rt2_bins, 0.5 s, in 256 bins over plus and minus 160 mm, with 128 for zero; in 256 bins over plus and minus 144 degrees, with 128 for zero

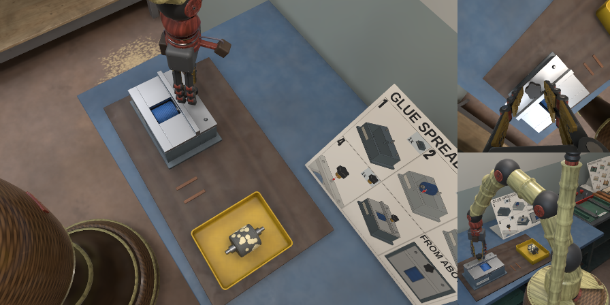R 622 -53 137, 0 0 -100, -85 -53 0, 49. Camera 328 -405 832, 31 22 -92, 66 -75 4

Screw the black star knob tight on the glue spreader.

0 128 128 128 128 128 152 207
